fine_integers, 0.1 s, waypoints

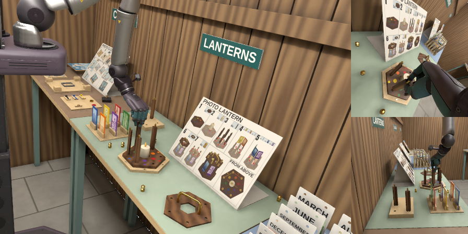R 436 -95 141, 3 -2 -100, 48 -88 3, 0, tips 15 36 124, 17 54 125, 7 45 63, -10 42 56, -20 38 56. Base. Camera -48 -1111 646, 51 78 -37, 86 -48 16
43570,-9516,14122,30174,7765,423,0,1490,3551,12379,1681,5420,12536,662,4493,6270,-958,4186,5644,-2043,3844,5595,0,0,0

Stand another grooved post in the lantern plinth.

43610,-9532,14100,30182,7761,414,92,1697,5062,11862,1931,3878,11905,661,4497,6264,-970,4197,5601,-2040,3972,5454,-12,12,0
